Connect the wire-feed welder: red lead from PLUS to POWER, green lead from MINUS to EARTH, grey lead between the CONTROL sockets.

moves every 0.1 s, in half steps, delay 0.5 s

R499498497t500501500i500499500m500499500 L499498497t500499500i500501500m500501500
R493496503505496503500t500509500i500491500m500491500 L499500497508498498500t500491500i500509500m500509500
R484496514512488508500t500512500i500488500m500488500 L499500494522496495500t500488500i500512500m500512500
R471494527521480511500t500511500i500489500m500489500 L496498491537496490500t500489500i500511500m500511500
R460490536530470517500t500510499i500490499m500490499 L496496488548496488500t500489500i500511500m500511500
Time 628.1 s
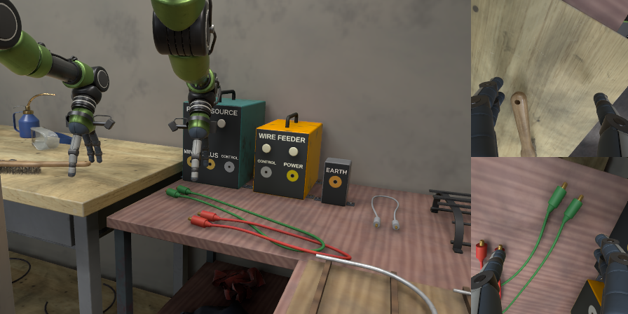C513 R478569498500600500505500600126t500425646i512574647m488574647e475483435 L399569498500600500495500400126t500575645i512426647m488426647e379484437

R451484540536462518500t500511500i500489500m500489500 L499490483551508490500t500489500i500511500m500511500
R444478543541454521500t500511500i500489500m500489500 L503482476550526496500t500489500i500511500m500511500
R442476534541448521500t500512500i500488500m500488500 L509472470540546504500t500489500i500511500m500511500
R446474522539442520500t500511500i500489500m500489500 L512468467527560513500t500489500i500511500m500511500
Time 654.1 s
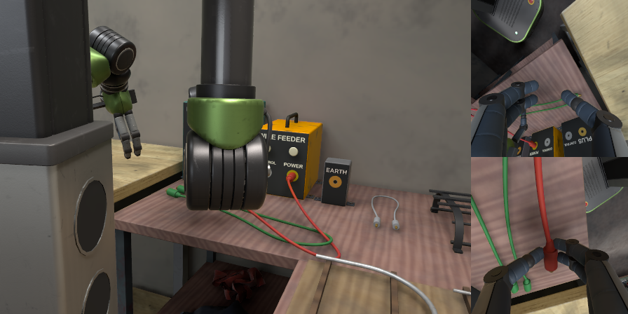C513 R484574467478597505440490421012t500485643i512512646m488516646e498533366 L440549464518598510453500588033t500526645i512476647m488476647e389533384

R479496600499574497500t500536476i500466479m500466480
R480496599499572497500t500538474i500465478m500464479
R481496597501568498500
R488494590500558500500t500537475
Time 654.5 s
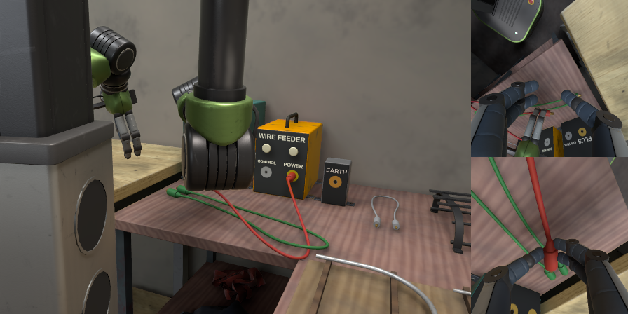C513 R482574485483598513411491456012t500485643i512512646m488516646e494532387 L440549465518598510453500588033t500526645i512476647m488476647e388533384

R495494582500546500500
R503496566500530500500
R508496548500516500500
R507498526
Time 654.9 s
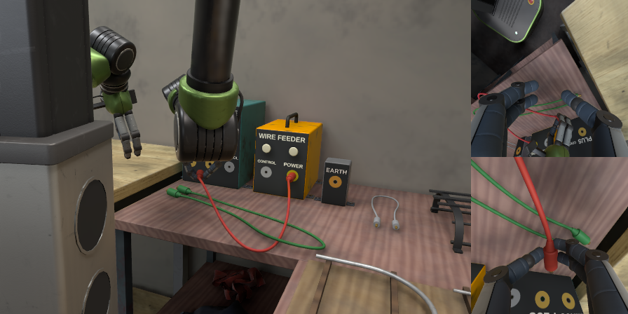C513 R478574503491598518400491499012t500485643i512512646m488516646e487527409 L440549465518598510453500588033t500526645i512476647m488476647e388533384

Rt500533480i500468481m500468482
Rt500529484i500472484m500472485
Rt500527487i500474486m500473487
hold
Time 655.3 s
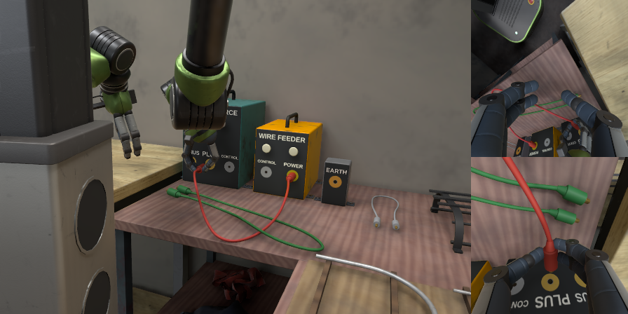C513 R477573518498598520405492529012t500485643i512512646m488516646e483516428 L440549465518598510453500588033t500526645i512476647m488476647e388533384

hold
R502498501500502500500
R506498506499504502500
R508496510
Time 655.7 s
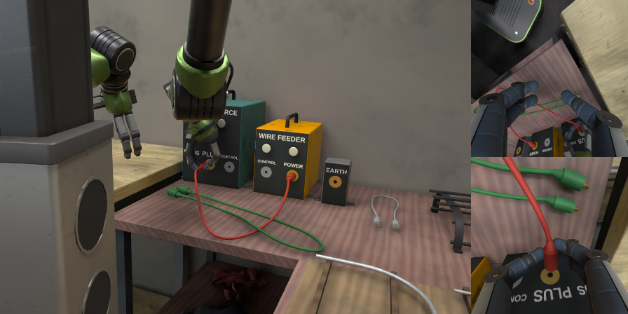C513 R478573522498598520405492532012t500485643i512512646m488516646e483513432 L440549464518598510453500588033t500526645i512476647m488476647e388533384

R508496510
R505498510
R505498510
R505498510
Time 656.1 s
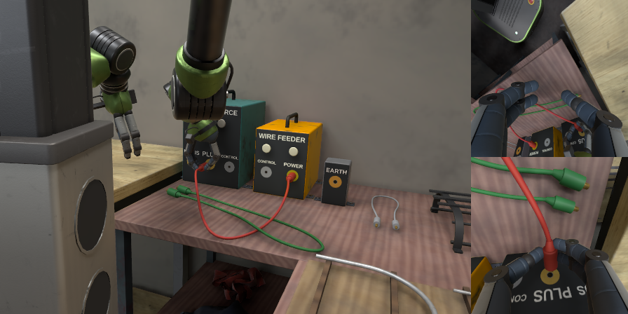C513 R478573522498598520406492532012t500485644i512512646m488516646e483513432 L440549465518598510453500588033t500526645i512476647m488476647e388533384

hold
R502496504500500500500
R502496501t500531482i500471483m500470484
Rt500535478i500468480m500467481
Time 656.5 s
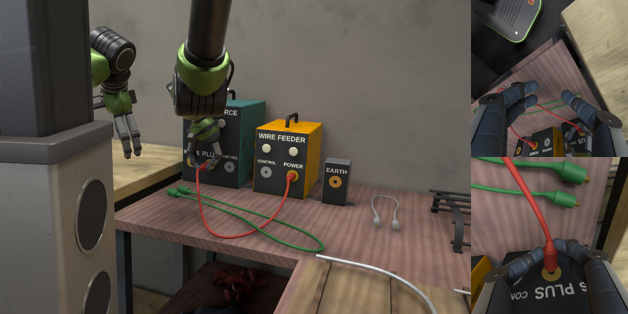C513 R480573524498598519406491533012t500485644i512512646m488516646e483512434 L440549465518598510453500588033t500526645i512476647m488476647e388533384

Rt500538475i500465478m500464479
R502498501
R503498507
R505498510
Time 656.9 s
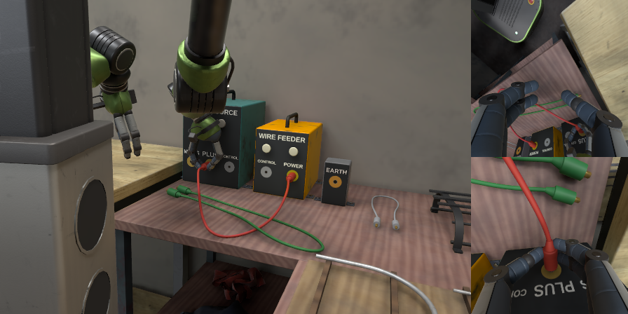C513 R480573525498598519406491533012t500485644i512512646m488516646e483510436 L440549464518598510453500588033t500526645i512476647m488476647e388533384

R506496516
R508498517
R509496520
R509496523
R508496521
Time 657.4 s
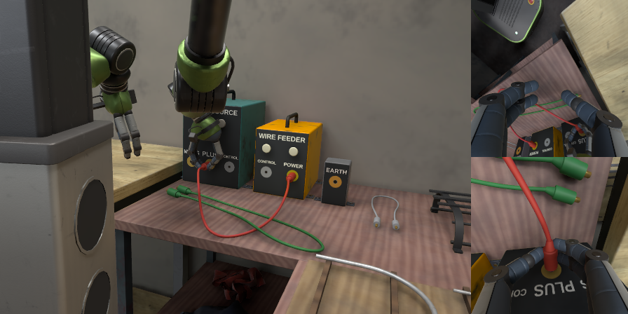C513 R480573525498598519406491533012t500485644i512512646m488516646e483510436 L440549464518598510453500588033t500526645i512476647m488476647e388533384

hold
Rt500539472i500466480m500466481
hold
hold
